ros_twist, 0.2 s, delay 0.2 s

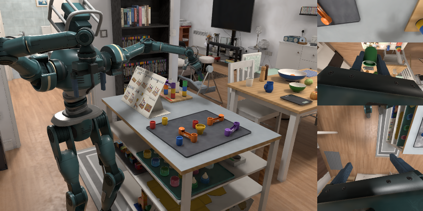R 443 -187 431, 0 0 -100, 0 100 0, 110. L 239 839 242, 26 41 -88, -85 53 0, 35. Base. Camera 1341 -721 779, -65 66 -38, 71 70 1

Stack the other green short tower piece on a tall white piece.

right_twist: {linear: {x: 0.000, y: 0.000, z: 0.000}, angular: {x: 0.00, y: 0.00, z: 0.00}}
right_gripper: {position: 0.110}
left_twist: {linear: {x: -0.003, y: 0.012, z: 0.000}, angular: {x: -0.02, y: 0.00, z: 0.02}}
left_gripper: {position: 0.024}
cmd_vel: {linear: {x: 0.000, y: 0.000}, angular: {z: 0.00}}
